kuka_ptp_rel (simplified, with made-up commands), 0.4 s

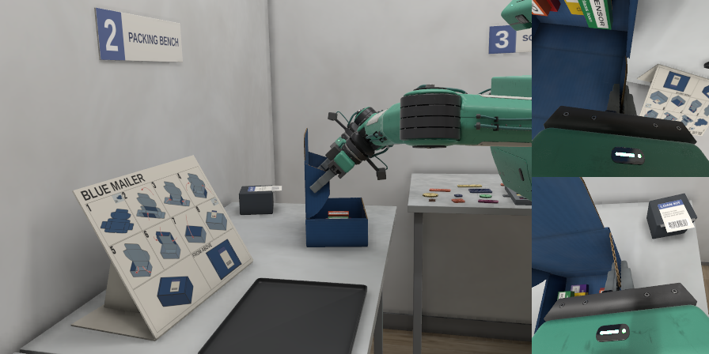R joints 72 51 -72 123 39 -79 68, 629 -204 162, 74 5 -67, 5 -100 -1, 4. L joints 97 28 -101 114 -135 72 88, 638 28 163, 72 -14 -68, 17 99 -2, 4. Torso joints 512. Base. Camera 641 1388 449, 9 -98 -19, -100 -9 -4

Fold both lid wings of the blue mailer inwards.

R: PTP_REL {A1 -1.31, A2 6.15, A3 1.37, A4 4.15, A5 1.67, A6 3.33, A7 -2.27}
R: GRIP(65.4)
L: PTP_REL {A1 0.16, A2 5.35, A3 0.08, A4 5.25, A5 -0.36, A6 -1.09, A7 -1.89}
L: GRIP(59.1)
